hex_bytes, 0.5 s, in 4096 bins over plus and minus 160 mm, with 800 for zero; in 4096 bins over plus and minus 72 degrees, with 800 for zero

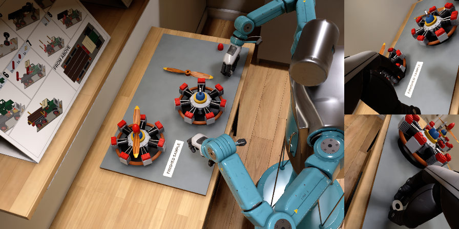R 167 1400 1254, 0 100 0, -66 0 -75, 20, tips 15 28 124, 21 63 126, 4 63 125. L 19 1212 706, 0 100 -1, 60 -1 -80, 63, tips 15 -8 124, 21 -86 125, 4 -86 126. Base. Camera 1427, -6 81 59, 100 7 0

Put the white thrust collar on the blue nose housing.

800800800800800800F7280C84E7ED8027D97F18007FC803800800800800800800582800800800800800800800800800800800800
